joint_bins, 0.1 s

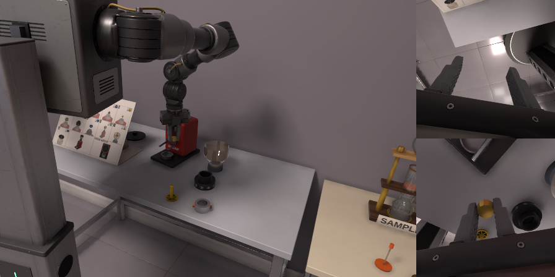R joints 88 25 -125 100 -55 -8 -51, 480 -215 167, 0 0 -100, 56 -83 0, 23. L joints 111 52 -118 132 -73 3 -53, 401 331 346, 0 0 -100, -65 -76 0, 66. Torso joints 912. Base. Camera -619 -575 703, 89 17 -42, 22 -97 6

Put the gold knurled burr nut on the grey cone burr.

134 127 131 121 124 138 97 0 128 128 128 128 128 128 128 154 128 128 128 128
